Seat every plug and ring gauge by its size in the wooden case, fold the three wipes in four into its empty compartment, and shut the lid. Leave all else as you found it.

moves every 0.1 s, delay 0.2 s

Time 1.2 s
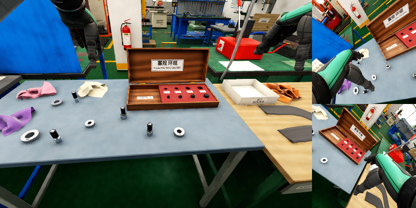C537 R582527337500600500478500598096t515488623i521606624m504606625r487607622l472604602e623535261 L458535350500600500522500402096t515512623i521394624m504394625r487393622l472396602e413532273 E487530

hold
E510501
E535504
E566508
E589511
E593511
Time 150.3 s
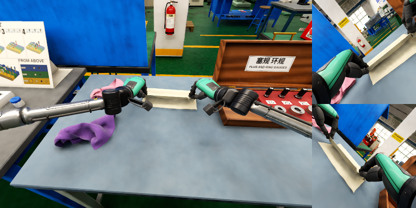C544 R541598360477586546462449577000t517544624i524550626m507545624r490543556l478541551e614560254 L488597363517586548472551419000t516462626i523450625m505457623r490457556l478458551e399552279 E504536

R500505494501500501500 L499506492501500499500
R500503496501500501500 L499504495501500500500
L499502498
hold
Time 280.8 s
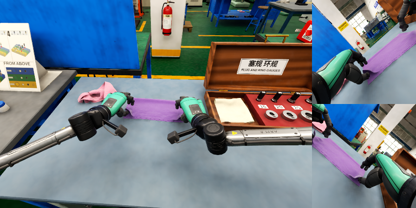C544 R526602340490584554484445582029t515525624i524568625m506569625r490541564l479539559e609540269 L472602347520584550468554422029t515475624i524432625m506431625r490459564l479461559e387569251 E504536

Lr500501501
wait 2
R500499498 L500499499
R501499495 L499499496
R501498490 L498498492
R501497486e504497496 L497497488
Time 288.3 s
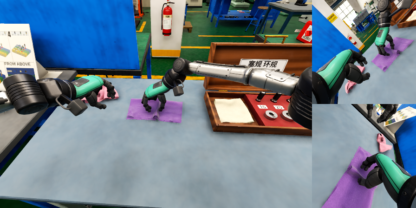C544 R499607351500600500401501511031t515522625i524567625m506568625r490541566l479539559e574537289 L459579334516594531459534416029t515475625i524431625m506431625r490460566l479461559e375542244 E504536

R502503499t500505500i500494500m500495500
Rt500506500i500494500m500495500
Rt500506500i500493500m500494500
Rt500507500i500493500m500494500
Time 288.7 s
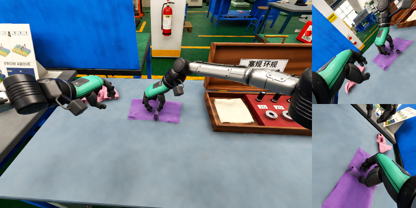C544 R499606351500600500401500511019t515527625i524561626m506561626r490541566l479539559e575537289 L459579334516594531459534416029t515475625i524431625m506431625r490460566l479461559e375542244 E504536

Rt500507499i499492499m500494499
Rt500507499i499492498m500494499
Rt500507500m500495500
Ri500496499m500496500
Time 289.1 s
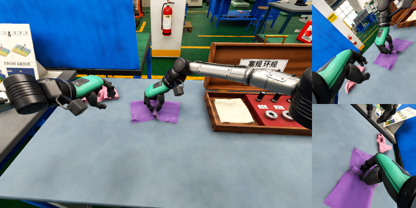C544 R499606350500600500401500511005t515533625i524553626m506554625r490541566l479539559e575537289 L459579334516594531459534415029t515475625i524431625m506431625r490460566l479461559e375542244 E504536

Rt500501499m500495500
Rt501509497i498495498m500495498
Rt501516495i497493497m499493496r500500497l500501498
Rt502521494i497492497m499493496l501500497
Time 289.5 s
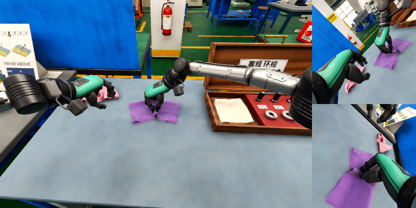C544 R499606351500600500401500511000t515535626i525550626m506550626r490541566l479539559e575537289 L459579334516594531459534416029t515475625i524431625m506431625r490460566l479461559e375542244 E504536

Rr500500497l501501497
Rr500500497l501501497
hold
Rt502519493r500500497l500500498
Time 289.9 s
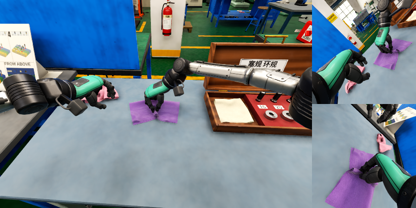C544 R499606350500600500401500511000t515536625i524550626m506550626r490541563l479539557e575537289 L459579334516594531459534416029t515475625i524431625m506431625r490460566l479461559e375542244 E504536

Rl500500498
Rr499500497l500500498
R500503500l500501498
R500501500r500501498
R500497500l500501499
R500493500r500501499l500501499
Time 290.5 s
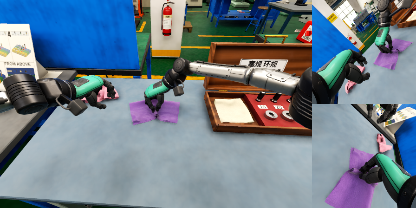C544 R499606350500600500401500511000t515536625i524550625m506550626r490540558l479540552e575537289 L459579334516594531459534416029t515475625i524431625m506431625r490460566l479461559e375542244 E504536

R500488500r499501499
R501486499r499501499
R501486499r500501499
R500485500
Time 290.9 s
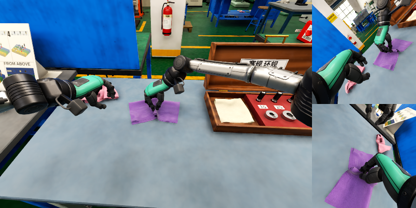C544 R499604350500600500401500511000t515536625i524549625m506550626r490542556l478542551e575536289 L459579334516594530459534415029t515475625i524431625m506431625r490460566l479461559e375542244 E504536

R501484501
R502483500e503488499
R503481500
R503479500
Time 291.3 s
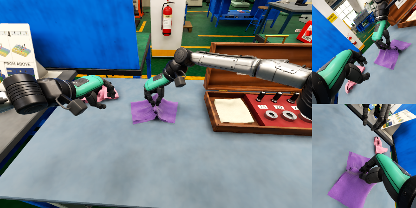C544 R500597350500600500401500511000t515536625i524549625m506550626r490543556l478542551e576533288 L459579334516594531459534415029t515475625i524431625m506431625r490460566l479461559e375542244 E504536

R504479500
R504479500
R504480500
R505481500
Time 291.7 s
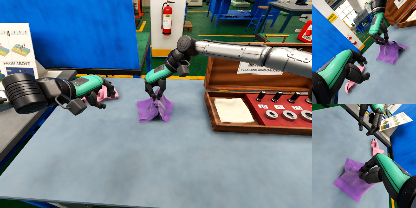C544 R501588350500600500401500511000t515536625i524549625m506550626r490543556l478542551e578528288 L459579334516594531459534415029t515475625i524431625m506431625r490460566l479461559e375541244 E504536

R507483500
R510486500500499501500e507492496
R512489499
R513491499500500501500
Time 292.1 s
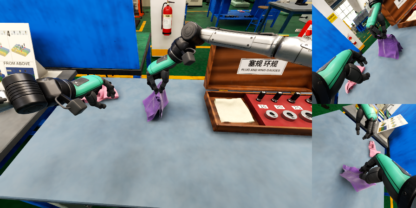C544 R503580350500600500401500511000t515536625i524549625m506550626r490543556l478542551e580525287 L459579334516594531459534415029t515475625i524431625m506431625r490460566l479461559e375541244 E504536

R513491500
R514492500500500501500
R513492499
R513493499500500501500
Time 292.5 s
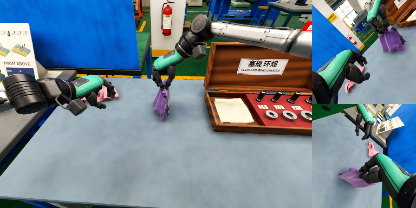C544 R509576350498600500401499511000t515536625i524549625m506550626r490543556l478542551e584523285 L459579334516594530459534415029t515475625i524431625m506431625r490460566l479461559e375541244 E504536

R511493500
R508495500
R504497500
hold
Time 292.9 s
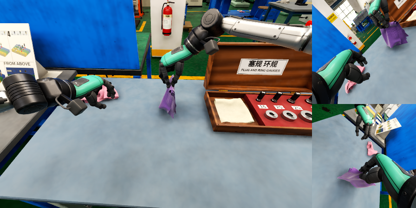C544 R514573350497600500401497511000t515536625i524549625m506550626r490543556l478542551e588522283 L459579334516594530459534415029t515475625i524431625m506431625r490460566l479461559e375541244 E504536

hold
hold
hold
hold
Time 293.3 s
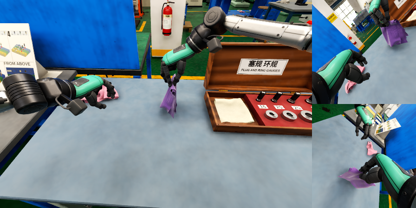C544 R515572350497600500401497511000t515536625i524549625m506550626r490543556l478542551e588522283 L459579334516594530459534415029t515475625i524431625m506431625r490460566l479461559e375541244 E504536

hold
hold
hold
hold
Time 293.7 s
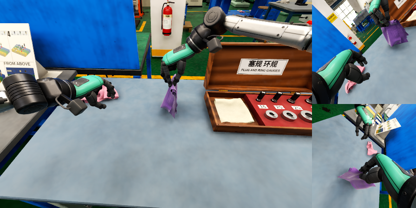C544 R515572350497600500401497511000t515536625i524549625m506550626r490543556l478542551e588522283 L459579334516594530459534415029t515475625i524431625m506431625r490460566l479461559e375541244 E504536

hold
hold
hold
hold
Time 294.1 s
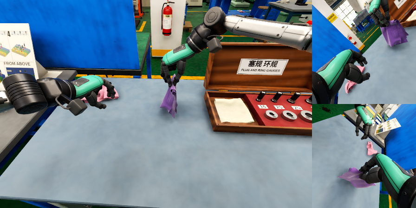C544 R515572350497600500401497511000t515536625i524549625m506550626r490543556l478542551e588522283 L459579334516594530459534415029t515475625i524431625m506431625r490460566l479461559e375541244 E504536

hold
hold
hold
hold
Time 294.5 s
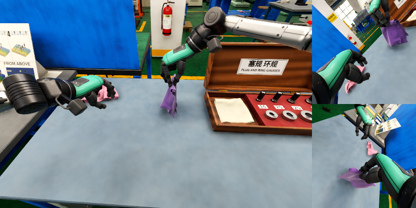C544 R515572350497600500401497511000t515536625i524549625m506550626r490543556l478542551e588522283 L459579334516594530459534415029t515475625i524431625m506431625r490460566l479461559e375541244 E504536

hold
hold
hold
R501501499 L502501501500502500500t500494500i500504500m500505500
R503503499 L506502502501504499500
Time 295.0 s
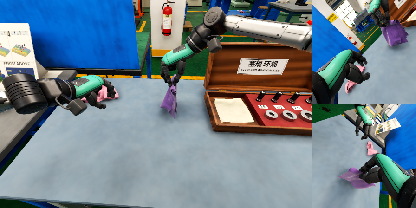C544 R515572350497600500401497511000t515536625i524549625m506550626r490543556l478542551e588522283 L459579334516594530459534415029t515475625i524431625m506431625r490460566l479461559e375541244 E504536

R505505499501500499500 L511504504502508498500t500494500i500504500m500505500
R507507498 L516505505502512497500t500495500i500504500m500505500
R508507497500500499500 L518506506502515497500t500495500i500504500m500505500
R509507498 L519506507502516497500t500495500i500504500m500505500
